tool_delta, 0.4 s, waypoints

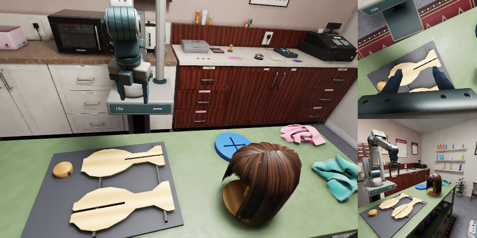R -121 308 505, 2 99 14, 99 0 -15, 66. Base. Camera 1389, 5 60 80, 100 -8 0

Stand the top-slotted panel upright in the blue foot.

R425519544489525544500
